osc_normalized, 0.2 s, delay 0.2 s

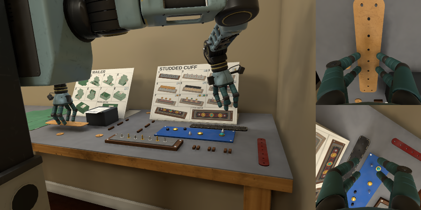R 471 -467 115, 9 -19 -98, -89 -45 0, 39, tips 19 -27 131, 19 28 131, -19 27 131, -19 -27 131. L 395 267 44, 0 0 -100, 100 -6 0, 34, tips 19 25 131, 19 -25 131, -19 -25 131, -19 25 131. Base. Camera -368 -504 293, 91 35 -20, 35 -94 -6

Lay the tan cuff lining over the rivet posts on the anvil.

[0.000, 0.000, 0.000, 0.000, 0.000, 0.000, 0.30, 0.000, 0.000, 0.000, 0.000, 0.000, 0.000, 0.000, 0.000, 0.000, 0.000, 0.000, 0.000, -0.094, -0.245, 0.020, 0.000, 0.000, 0.000, 0.66, 0.000, 0.000, 0.000, 0.000, 0.000, 0.000, 0.000, 0.000, 0.000, 0.000, 0.000, 0.000, 0.000, 0.000, 0.000]
